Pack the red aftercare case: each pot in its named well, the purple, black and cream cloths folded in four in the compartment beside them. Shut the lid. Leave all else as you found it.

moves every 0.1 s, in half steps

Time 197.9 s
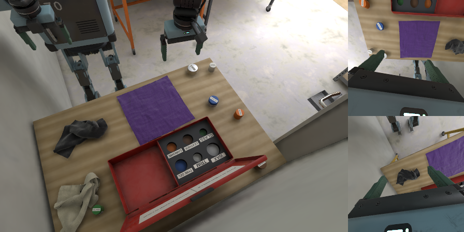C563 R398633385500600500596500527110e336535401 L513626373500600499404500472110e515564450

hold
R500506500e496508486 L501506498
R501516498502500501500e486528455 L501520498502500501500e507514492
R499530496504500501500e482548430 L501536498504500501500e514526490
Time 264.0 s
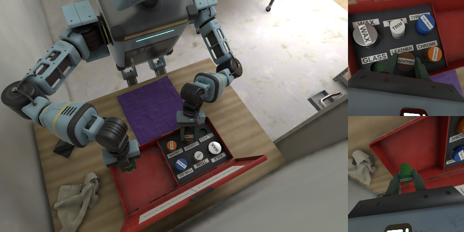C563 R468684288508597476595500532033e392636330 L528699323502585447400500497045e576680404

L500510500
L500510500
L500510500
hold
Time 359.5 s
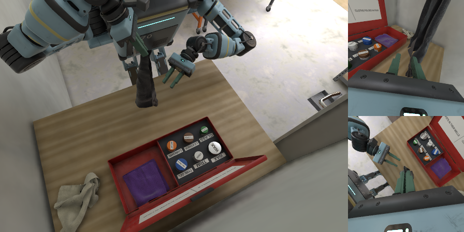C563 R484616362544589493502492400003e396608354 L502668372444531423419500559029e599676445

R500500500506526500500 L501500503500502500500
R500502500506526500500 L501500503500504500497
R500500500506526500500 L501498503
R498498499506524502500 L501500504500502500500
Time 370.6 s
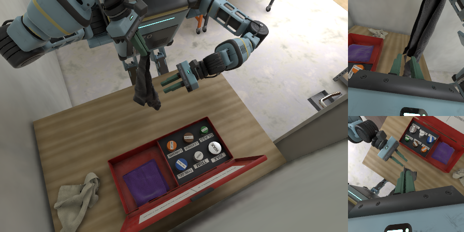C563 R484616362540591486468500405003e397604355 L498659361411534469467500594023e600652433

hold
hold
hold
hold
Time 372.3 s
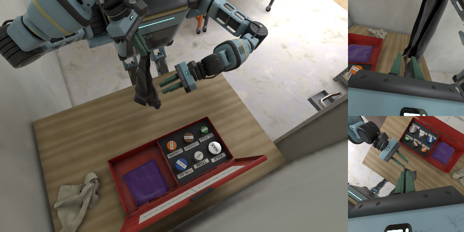C563 R484616362540591486468500405003e397604355 L496659361411534469467500594023e599652432

L479508493
L479508493
L479508493
L479508493
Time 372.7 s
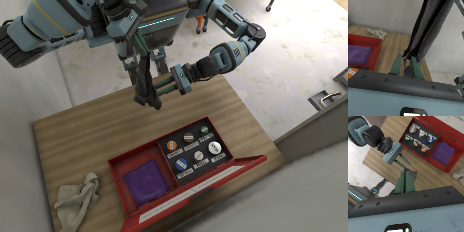C563 R484616362540591486468500405003e397604355 L491661359411534469467500594023e596653429

L479508493
L479508493
L479508493
L481508493
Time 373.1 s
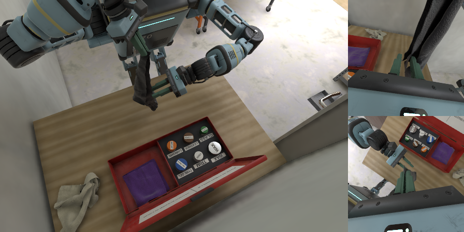C563 R484616362540591486468500405003e397604355 L486663358411534469467500594023e593653425

L483506494
L489504496
hold
hold
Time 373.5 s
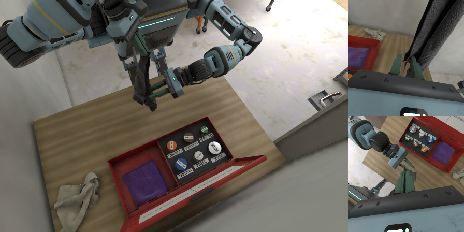C563 R484616362540591486468500405003e397604355 L484664357411534469467500594023e592654424

hold
hold
hold
hold
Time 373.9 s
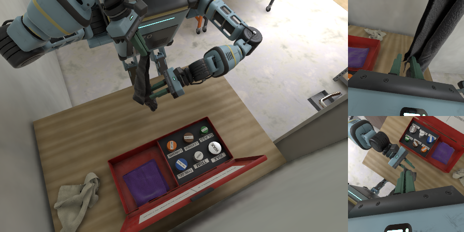C563 R484616362540591486468500405003e397604355 L485664357411534469467500594023e592654424

hold
L499508497500500500490
L499516497
L499520497e498504499
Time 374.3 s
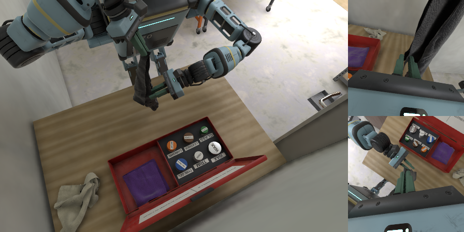C563 R484616362540591486468500405003e397604355 L484666357411534469467500594013e591655424

L499520497e498504499
L498520499e496510501
L498520499
L498520499
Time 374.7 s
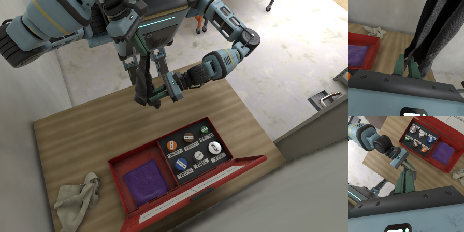C563 R484616362540591486468500405003e397604355 L484670356411534469467500594013e591656424

L498522499
L500520500
L500516500
L501510498
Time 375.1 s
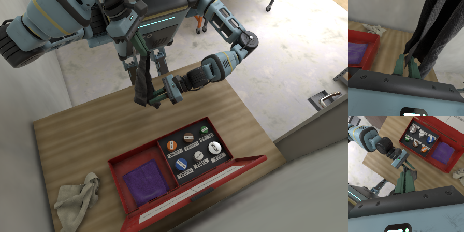C563 R484616362540591486468500405003e397604355 L484674356411534469467500594013e590660425

hold
hold
hold
hold
